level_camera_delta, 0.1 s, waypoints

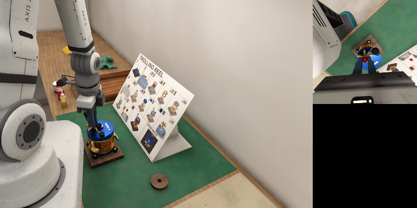R -188 490 604, 0 100 0, 8 0 100, 15. Base. Camera 1450, 4 55 83, 100 -7 0

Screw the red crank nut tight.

R500500500500560500485 B500500500
